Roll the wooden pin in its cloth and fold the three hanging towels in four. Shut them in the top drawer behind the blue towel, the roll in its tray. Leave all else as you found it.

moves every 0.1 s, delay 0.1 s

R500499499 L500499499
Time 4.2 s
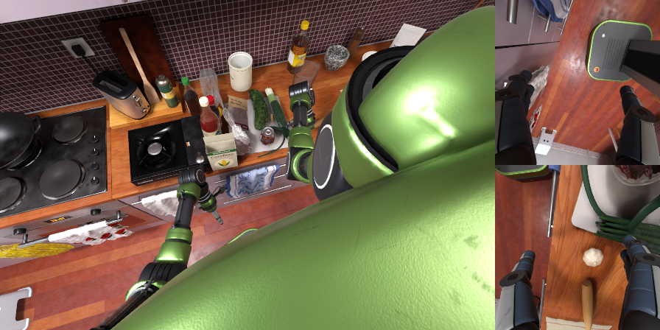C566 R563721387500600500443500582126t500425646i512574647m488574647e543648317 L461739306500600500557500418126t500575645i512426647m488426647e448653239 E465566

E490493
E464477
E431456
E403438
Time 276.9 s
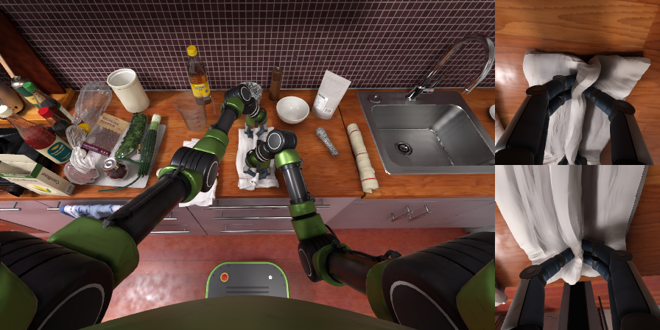C560 R511693353502600500600498500005t500489643i512511646m488511646e549654271 L510693403498600504600502500004t500513645i512492647m488492646e467622320 E500560

L499503499
hold
R500503498 L499502498
hold
hold
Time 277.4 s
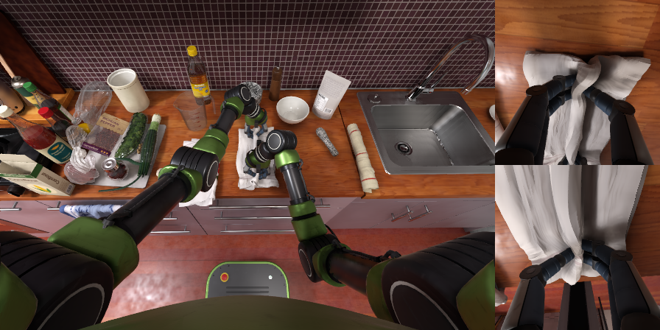C560 R511693353502600501600498500005t500489643i512511646m488511646e549654271 L510693403498600504600502500004t500513645i512492647m488492646e467621320 E500560

hold
hold
hold
hold
R499502498
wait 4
R500503498
hold
hold
R500498498 L499498498
R500493498 L499493498
R500484497 L500485498
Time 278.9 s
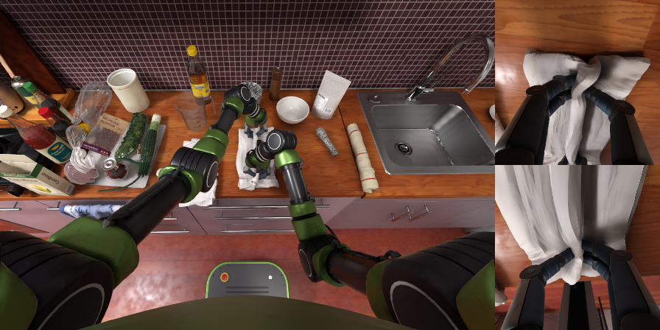C560 R511693353502600500600498500005t500489643i512511646m488511646e549654270 L510693403498600504600502500004t500513645i512492647m488492646e467622320 E500560

R499477497 L500477497
R499472496 L500472497
R498471495i500480490 L498470496
R497470495499501500500 L497469496
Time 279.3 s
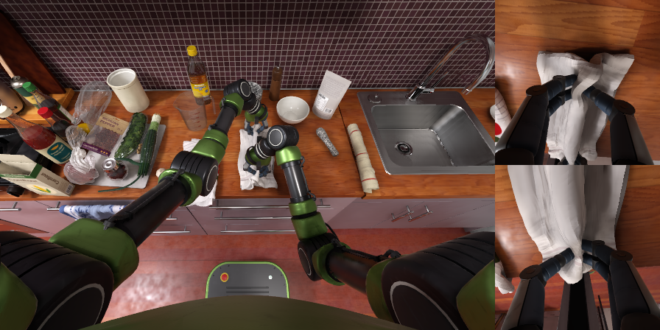C560 R511686352502600500600498500005t500489643i512511646m488511646e549654271 L510686402498600504600502500004t500513645i512492647m488493646e467624318 E500560

R494469495 L494469495
R491467494 L491467494
R486466493 L487466493
R480468490 L481467491
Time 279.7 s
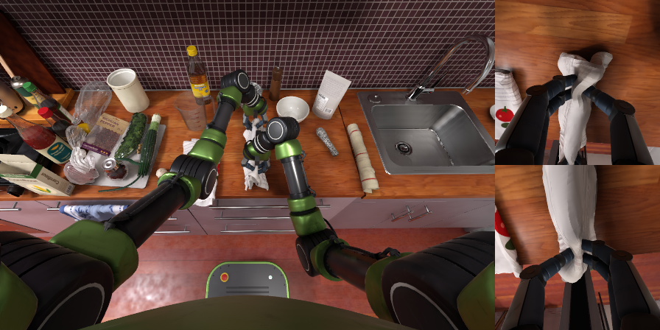C560 R509675350502600500600498499005t500489643i512511646m488511646e548653273 L508675401498600504600502500004t500513645i512492647m488493646e466626316 E500560

R475472488500500501500 L476471488
R468479485500500503500 L469479485499500502500
R463486484500500505500 L464486484499500503500
R460493482500500505500 L460494483500500504500
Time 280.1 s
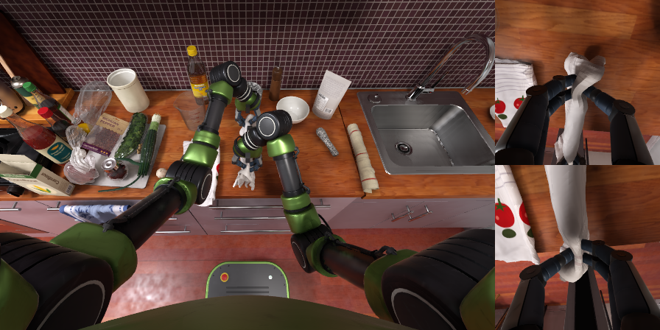C560 R500666347500600500600500499005t500489643i512511646m488511646e545652276 L500666397497600504600503500004t500513645i512492647m488493646e463629314 E500560

R459497482500500506500 L459497482500500504500
R458499481500500506500 L458499482500500504500
R459500482500500506500 L459499482499499504500
R466500484500500505500 L465499485500499504500
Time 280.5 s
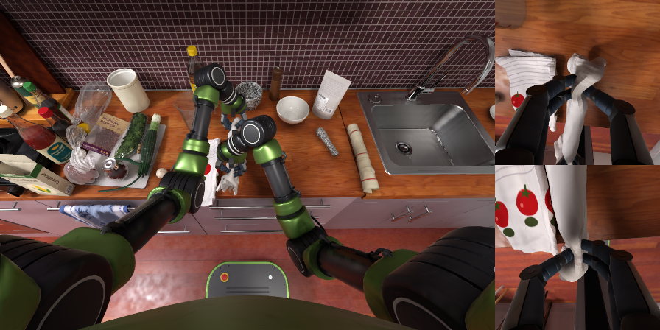C560 R486665341494600500600506499005t500489643i512511646m488510646e542652274 L486665392493600504600507500003t500513645i512492647m488493646e457634309 E500560

R475500489500500504500 L473500488
R486499493 L484500492500500502500
L493500496
hold
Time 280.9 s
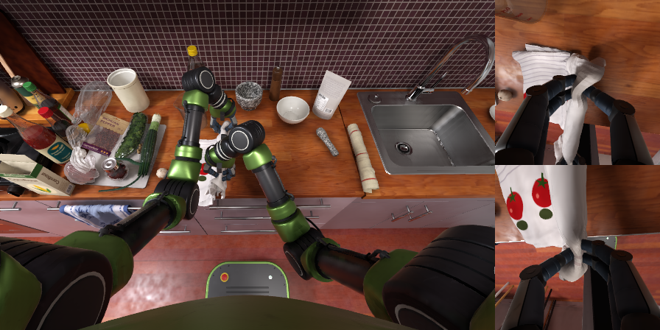C560 R478665338490600500600510499005t500489643i512511646m488510646e541652273 L478665389490599504600510500003t500513645i512492647m488493646e454638306 E500560

hold
hold
hold
hold
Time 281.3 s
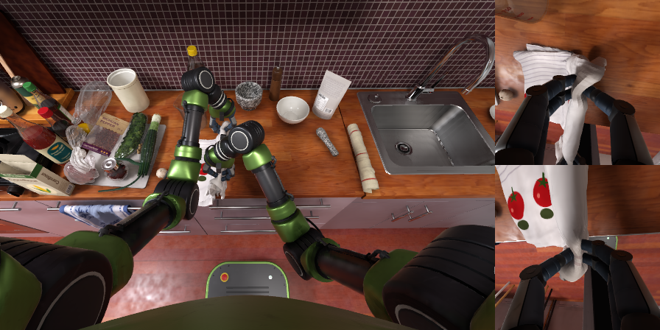C560 R478665338490599500599510499005t500489643i512511646m488510646e540652273 L477666389490599504599510500003t500513645i512492647m488492646e454638306 E500560

hold
hold
hold
hold
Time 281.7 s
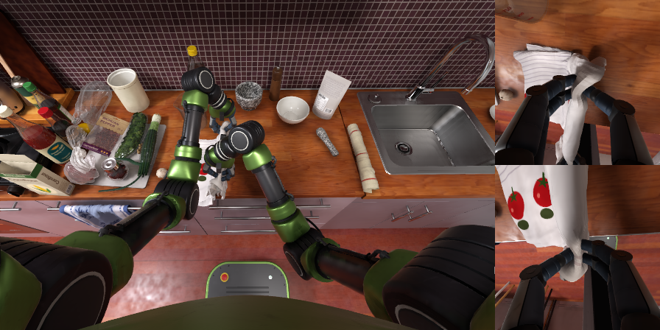C560 R478665338490599500599510499005t500489643i512511646m488510646e541652273 L477666389490599504599510500003t500513645i512492647m488492646e454638306 E500560

hold
hold
hold
hold
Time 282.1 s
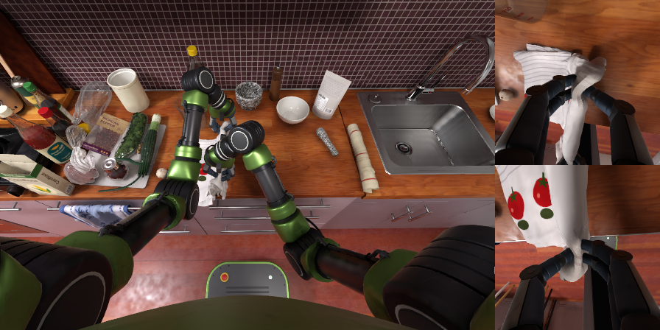C560 R478665338490599500599510499005t500489643i512511646m488510646e541652273 L477666389490599504599510500003t500513645i512492647m488492646e454638306 E500560

hold
hold
hold
hold
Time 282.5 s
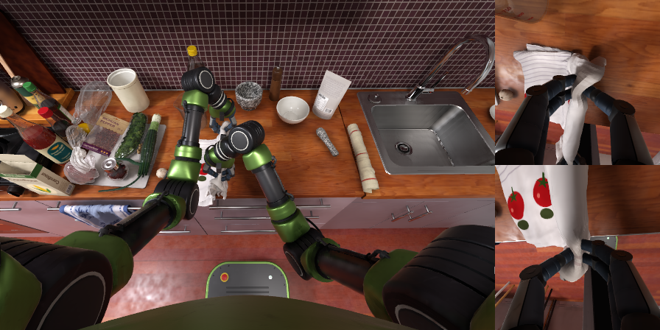C560 R478665338490599500599510499005t500489643i512511646m488510646e540652273 L477666389490599504599510500003t500513645i512492647m488492646e454638306 E500560

hold
hold
hold
hold
hold
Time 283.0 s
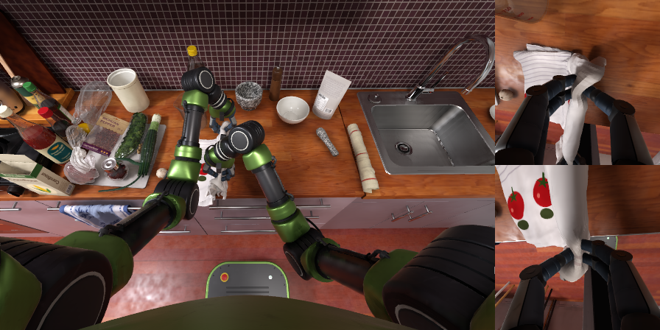C560 R478665338490599500599510499005t500489643i512511646m488510646e541652273 L477666389490599504599510500003t500513645i512492647m488492646e454638306 E500560

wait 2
R502504499500500503500 L502503499500500503500
R504508498500500506500 L504508499500500506500
R506515498500500510500 L507514499501500510500
R509520498500500513500 L509518499501500513500
R512522498500500515500 L512521499501499515500
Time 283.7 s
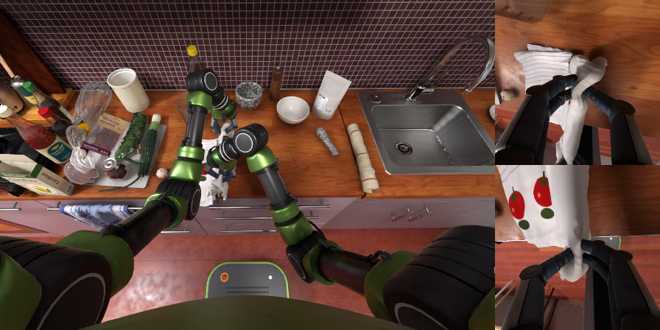C560 R478668338485599500599515499005t500489643i512511646m488510646e543653270 L478668389484599504599516500003t500513645i512492647m488492646e455638306 E500560

R515521498501500516500 L516520499501499515500i500522489
R518518499501500515500 L519517499501499514500
R521514499500500514500m500480491 L522513500501500513500
R523512499500500512500 L524511500501500512500
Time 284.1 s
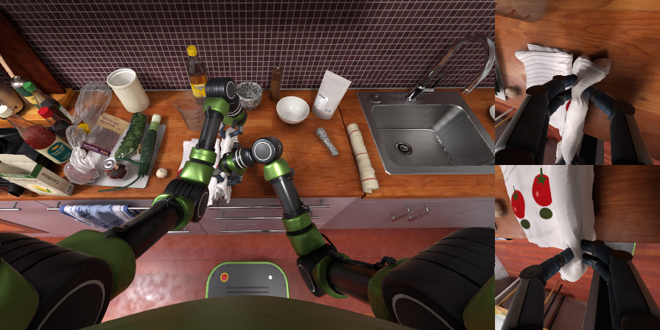C560 R483676338466594500594534500005t500488644i512510646m488510646e551656261 L483676389466594504594534501003t500512644i512492647m488492646e462637305 E500560

R524512499500500512500 L525511500501500511500
R524514499500500511500 L524513499500499510500
R522515499500500510500 L522514499500499509500
R521516499500500508500 L521516499500499508500
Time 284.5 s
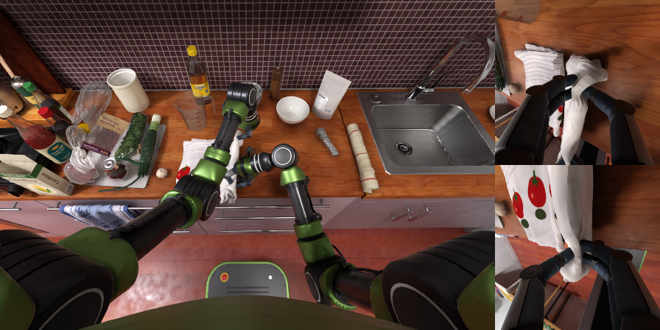C560 R490679338455589500589545500005t500488644i512510646m488510646e553657256 L490679389455589505589545502003t500512644i512492647m488492646e468635306 E500560

R519518499500500507500 L519517499501500507500
R518519499 L518518499501500505500
R516519499 L517518499
R513516498 L514516499
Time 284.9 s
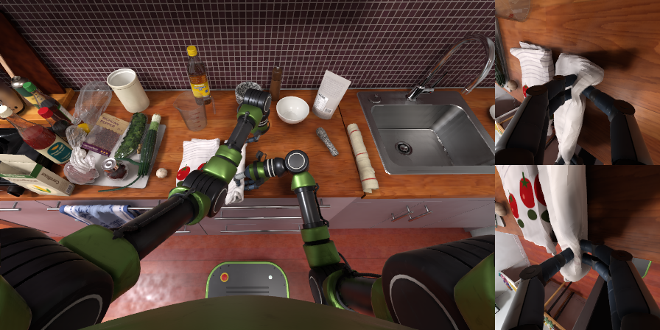C560 R496685338447585500585553499004t500488644i512510646m488510646e554657253 L497685389447585504585553502003t500512644i512492647m488492647e473632308 E500560

R510513498 L510513499
R506508499 L506508499
hold
hold
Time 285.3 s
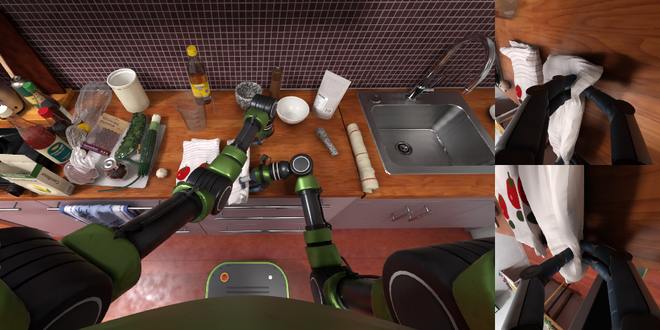C560 R500690338447585500585553499004t500488644i512510646m488510646e555657252 L501690388446584505584553502003t500512644i512492647m488492647e475630309 E500560

hold
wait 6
Ri500481491 L500499499501500500500
R500500499t500515492i500488494m500487494 L500499499502500500500t500483491i500515492m500513493
R502499499t500500499i500502499m500502499 L502499499t500498498i500499497m500498498
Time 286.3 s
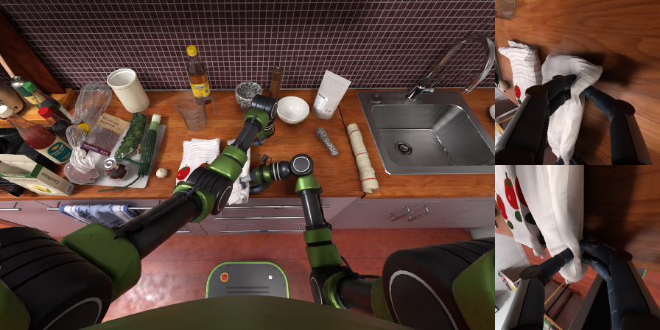C560 R501690338447585500585553499005t500488644i512510646m488510646e555657252 L501690389447584505585553503003t500512644i512492647m488492647e476630309 E500560

R503499499t500489502i500513501m500513501 L503499499503500500500t500510501i500487499m500487500
R506498499t500487502i500514501m500514500 L506498499503500500500t500513502i500485500m500485501
R508497499t500487502i500513501m500513500 L508497499503500500500t500513502i500486501m500486501
R511496499t500494500i500506500m500506500 L510496499503500500500t500506501i500493500m500490500
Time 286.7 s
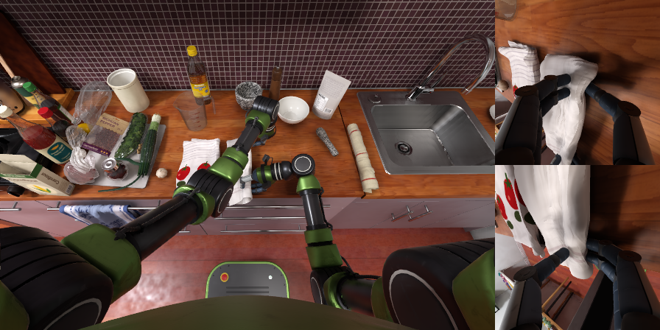C560 R502690338447585500585553499028t500477645i512522647m488522647e555657252 L503690389447584508585553504025t500522645i512479646m488480647e476630307 E500560

R513495499t500499500i500501500m500501500 L512495499503500500500t500501500i500499500m500498500
R514494499 L514493498503500499500
R515492499 L515491498503500499500
R515487499 L515487498503500500500m500502500
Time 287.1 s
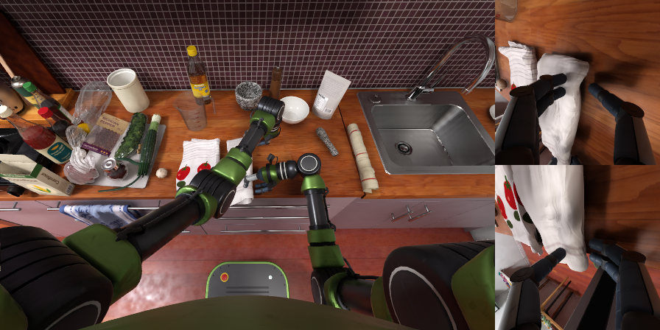C560 R507689338447585500585553499034t500474646i512525647m488525647e555657251 L507688388447584510585553506032t500525646i512476647m488475647e478630307 E500560

R514482497 L514482497503500500500m500501500
R511476496 L511476495503500500500
R508474494 L508473494503500500500
R504480495 L504479495
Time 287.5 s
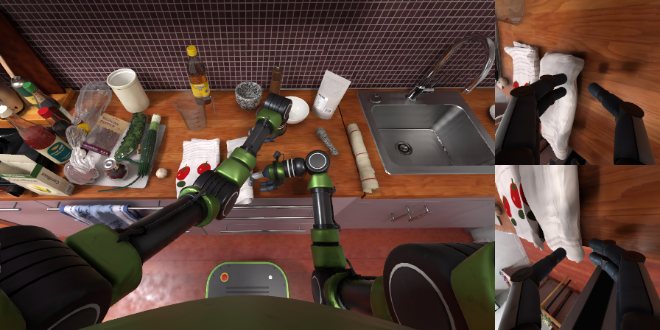C560 R511682337447585500585553499034t500474646i512525647m488525647e555657251 L511682388447584513585552508031t500525646i512476647m488476647e480630306 E500560

R502489497
hold
R499498500
R499499499 L499499499
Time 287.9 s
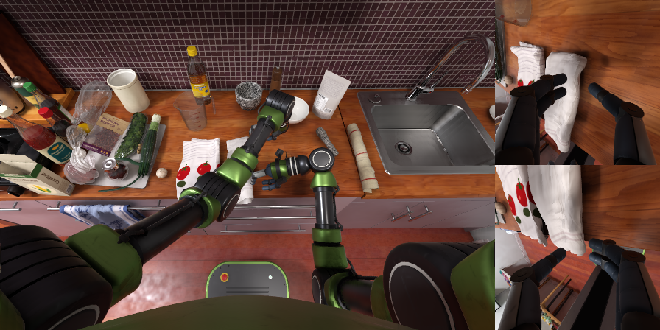C560 R512679336447585500585553499034t500474646i512525647m488525647e555657251 L512678387447584514585552508031t500525646i512476647m488476647e480630305 E500560

hold
R502498498502500500500t500492500i500508500m500508500 L497497497502501499500t500508500i500492500m500492500
R506495498505500500500 L493493494504502496500t500509500i500491500m500491500
R513492498509500500500 L487487489506504493500i500492500
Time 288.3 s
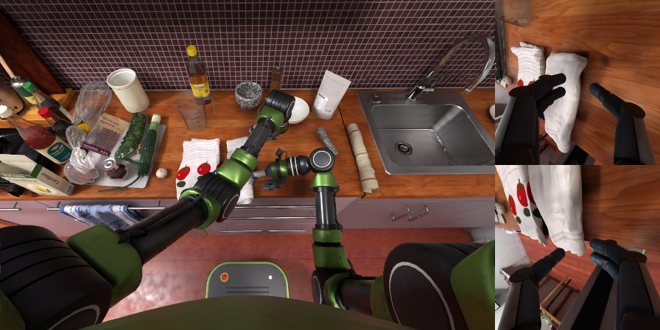C560 R513678336447585501585553500041t500470646i512528647m488528647e555657251 L512678387447584515585552508039t500529646i512473647m488473647e480631304 E500560

R519488497514500500500 L480481484508507490500
R524487496517500499500 L475478480510509488500
R527487496518501499500 L472478478511510486500
R527489497518501499500 L470481477512510486500
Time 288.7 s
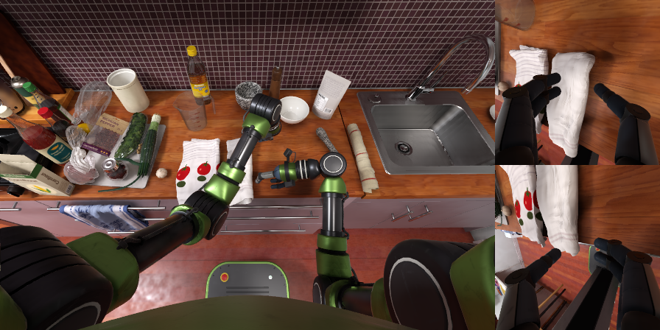C560 R519675336447584515585552508049t500466646i512533647m488533647e555657246 L506672382460587527591540506049t500534646i512467647m488467647e472640296 E500560

R525491499517501499500 L469485476512510486500
R522494500516500499500 L467491474512509486500
R519496500515500499500 L465496472511509487500
R518498500515500500500 L464500471511509487500
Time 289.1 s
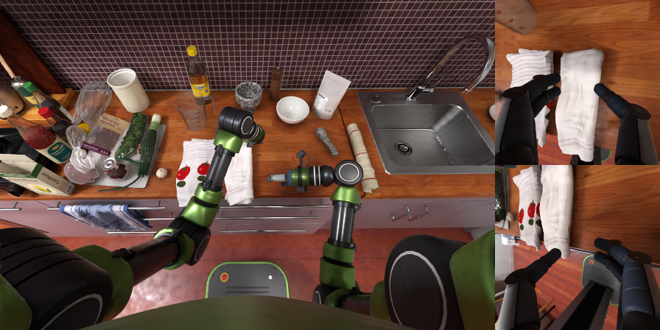C560 R528672336448580531585549518049t500466646i512533647m488533647e553657241 L496668375479588543597524499049t500534646i512467647m488467647e460650282 E500560

R518499500515501500500 L463502470512510486500
R518500500515501499500 L463503470512510486500
R518501500515501499500 L463504470512510486500
R518501501515500499500 L464504471512509486500
